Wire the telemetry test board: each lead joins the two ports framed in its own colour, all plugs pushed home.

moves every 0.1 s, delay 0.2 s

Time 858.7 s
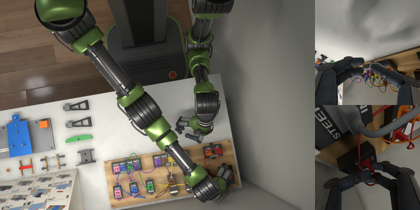C586 R568835209556574538499455589000t500499622i512514633m488497624e483777270 L521831250448581472572524435014t500516629i512485631m488485631e537836344

hold
R498511504
R497511504
R496510504
R495509504t500515489i500473483
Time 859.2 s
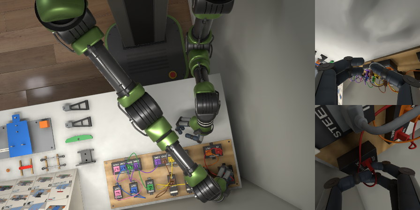C586 R569835209555574538499455590000t500500622i512515633m488496624e484776270 L521831250448581472572524435014t500516629i512485631m488485631e537836344

R496508503500501500500t500509494i500477486m500497498
R496506503500502500500t500496502i500489493m500509503
Rt500487507i500498497m500517506
R497505503t500488507i500496497m500514506
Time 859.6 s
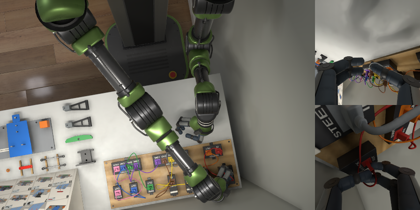C586 R569835209555574538499456590000t500500622i512515633m488496624e483778270 L522831250448581472572524435014t500516629i512485631m488485631e537836344

Rt500482506i500505498m500525507
R498502504i500505497m500527507
R498501505m500528507
R498500507t500495501i500502497m500524506
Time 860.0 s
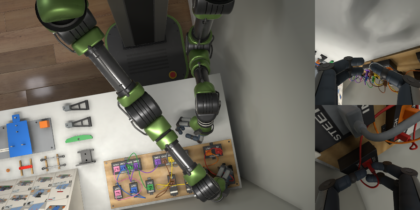C586 R568836208556574536501456590006t500488629i512517633m488504626e483780271 L522831250448581472572524435014t500516629i512485631m488485631e537836344

R497498506t500496501i500500499m500506501
R497495505t500496501i500499501m500493499
R495490505t500497501m500489498
R493483506
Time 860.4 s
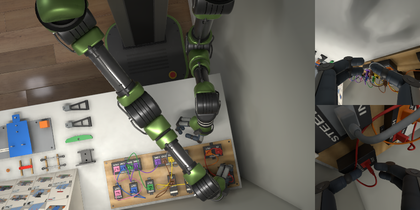C586 R568835209556575536500456590030t500479629i512521629m488531632e482782272 L521831250448581472572524435014t500516629i512485631m488485631e537836344

R489471506t500500501
R486462507t500502500
R487464506m500499500
R490474505501500500500
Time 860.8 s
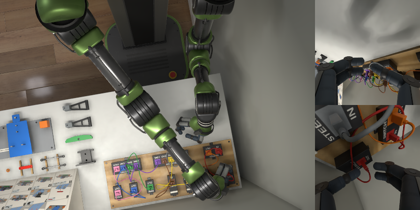C586 R566831211556575537501456590027t500477630i512520630m488521631e481787274 L521831250448581472572524435014t500516629i512485631m488485631e537836344

R494486503
hold
hold
hold
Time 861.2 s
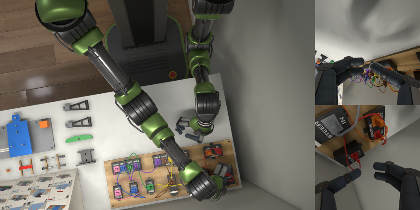C586 R563821212556574537501455589024t500479630i512520630m488520630e479789274 L521831250448581472572524435014t500516629i512485631m488485631e537836344

hold
R499498501 L499498501
R499494501e501493499 L499494501e500495499
R499487501e501486499 L499487501e500488500
R499479501e500478499 L499479501e500480500
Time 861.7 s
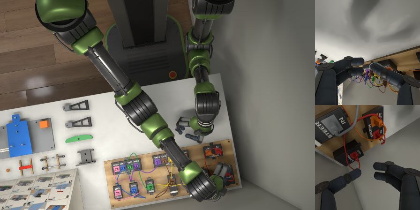C586 R563820212556574537501455589024t500479630i512520630m488520630e479789274 L521831250448581472572524435014t500516629i512485631m488485631e537836344

R499472501e501473499 L499473501e500475499
R499467501e501470499 L499467501e500473496
R499467501e501470499 L499467500e500472495
R499469501e501470499 L499469500e500472497
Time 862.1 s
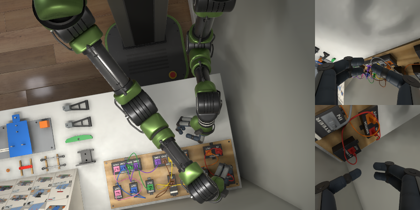C586 R563813212556574537501455589024t500479630i512520630m488520630e479783274 L521824250448581472572524435014t500516629i512485631m488485631e537830344

R499472501e500471499 L499472501e500472499
R499472501e500471499 L499473501e500473500
R499472501e500472499 L499473501e500473500
R499472501e500472499 L499473501e500473500
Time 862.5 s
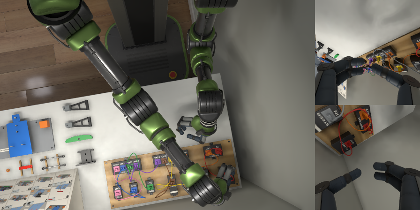C586 R563803212556574537501455589024t500479630i512520630m488520630e479774274 L521813250448581472572524435014t500516629i512485631m488485631e537821343

R499472501e500472499 L499473501e500473500
R499472501e500471499 L499472501e500473499
R499473501e500472499 L499472501e500473499
R499473501e500472499 L499473501e500473499
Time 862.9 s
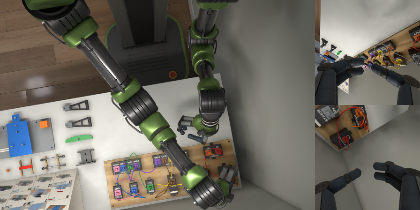C586 R563794212556574537501455589024t500479630i512520630m488520630e479764274 L521804250448581472572524435014t500516629i512485631m488485631e537812343

R499473501e500472499 L499473501e500474500
R499473501e500472499 L499474501e500474500
R499474501e500473499 L499475501e500474501
R498479501e500474500 L499479501e500474504
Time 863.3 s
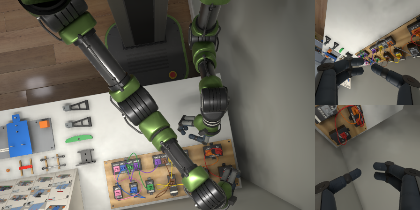C586 R563785212556574537501455589024t500479630i512520630m488520630e479755274 L521795250448581472572524435014t500516629i512485631m488485631e537803343

R498485501e500481500 L499485501e500481504
hold
hold
R499499501 L499499500
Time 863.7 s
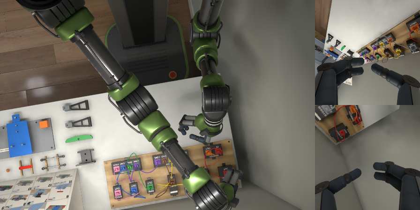C586 R563778212556574537501455589024t500479630i512520630m488520630e479747274 L521789250448581472572524435014t500516629i512485631m488485631e537794344

hold
hold
hold
R488501503499500500500t500498499i500503500m500502500
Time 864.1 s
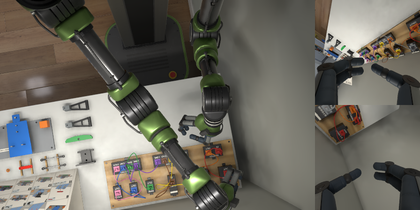C586 R563778212556574537501455589024t500479630i512520630m488520630e479747274 L521789250448581472572524435014t500516629i512485631m488485631e537793344

R475504504498500500500t500497499m500503500
R457509505496500500500t500497500
R444512506495500499500
R436514508495500499500
R433514510495500499500
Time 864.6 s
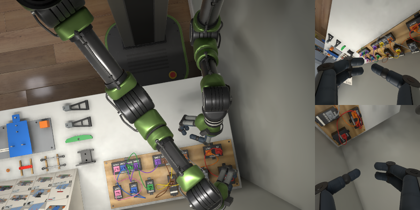C586 R556780213556575535501457590029t500476629i512522630m488522631e475753276 L522789250448581472572524435014t500516629i512485631m488485631e537793344

R433512514495500499500
R435510519495499499500
R436507524495499499500
R438505527495499499500
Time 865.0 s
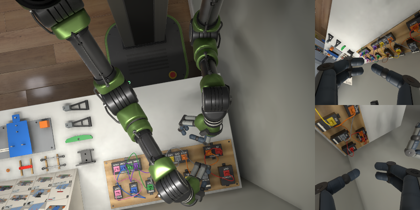C586 R535785215557576530501463593030t500476630i512523631m488523631e462769283 L521788250448581472572524435014t500516629i512485631m488485631e537793344

R438504528495500499500
R438503529496500499500
R438503529496500500500
R438503529495499500500
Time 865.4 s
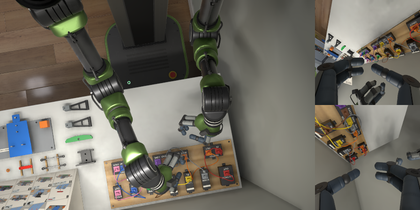C586 R513787223558577525500469595030t500476630i512523631m488523631e449781294 L521788250448581472572524435014t500516629i512485631m488485631e537793344

R438504529495499500500
R439504529495499499500
R443504527496500499500
R451503524496500499500
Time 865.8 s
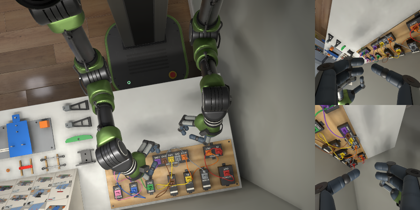C586 R492788232559578521500475597030t500476630i512523631m488523631e438788306 L521788250448581472572524435014t500516629i512485631m488485631e537793344

R468501516
hold
R496500503
hold
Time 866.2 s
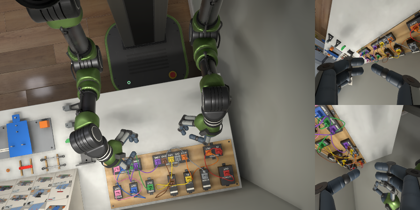C586 R475789240560578517500479598030t500476630i512523631m488523631e431792317 L521788250448581472572524435014t500516629i512485631m488485631e537793344

R500500501
hold
hold
hold
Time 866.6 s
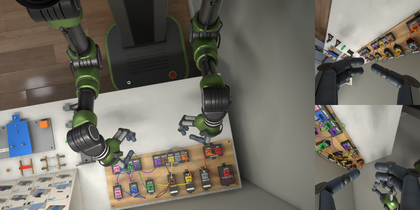C586 R474790240560579517499479598030t500476630i512523631m488523631e431792318 L521788250448581472572524435014t500516629i512485631m488485631e537793344

hold
R501499500
hold
hold
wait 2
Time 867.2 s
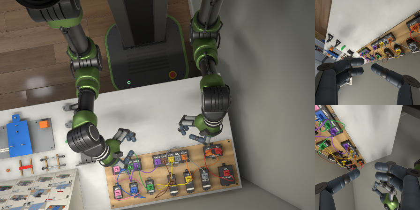C586 R474789240560579517499479598030t500476630i512523631m488523631e431792317 L521788250448581472572524435014t500516629i512485631m488485631e537793344

hold
hold
hold
hold
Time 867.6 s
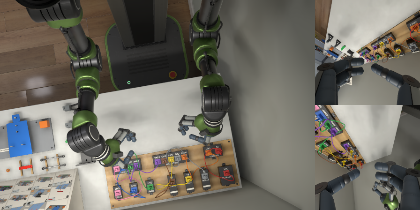C586 R474789240560579517499479598030t500476630i512523631m488523631e431792317 L521788250448581472572524435014t500516629i512485631m488485631e537793344

hold
hold
hold
hold
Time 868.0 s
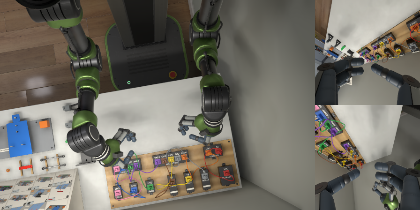C586 R474789240560579517499479598030t500476630i512523631m488523631e431792317 L521788250448581472572524435014t500516629i512485631m488485631e537793344

done
